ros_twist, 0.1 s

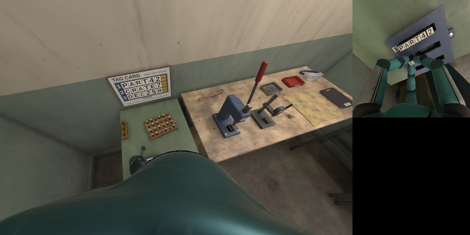R 208 233 53, 2 -3 -100, -58 -82 1, 10, tips 0 -14 152, 11 7 153, -11 7 152. Base. Camera 99 9 858, 53 7 -84, 12 -99 0

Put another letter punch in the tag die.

twist: {linear: {x: -0.002, y: -0.001, z: -0.014}, angular: {x: 0.00, y: 0.00, z: 0.00}}
gripper: {position: 0.000}
thumb: {thumb_x: 0.000, thumb_y: 0.000, thumb_z: 0.000}
index: {index_x: 0.000, index_y: 0.000, index_z: 0.000}
middle: {middle_x: 0.000, middle_y: 0.000, middle_z: 0.000}
cmd_vel: {linear: {x: 0.000, y: 0.000}, angular: {z: 0.00}}
